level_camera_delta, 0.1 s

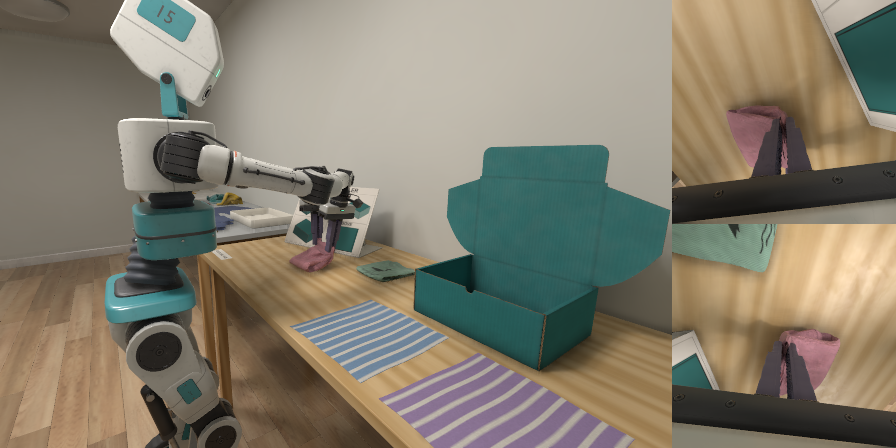R -22 333 1201, -18 98 8, -77 -9 -63, 8. L -74 330 1288, 1 98 -20, 89 9 45, 8. Base. Camera 405, 0 20 98, 100 0 0

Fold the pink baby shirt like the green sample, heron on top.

R503484502502500497498 L502483502502500497499 B500500500
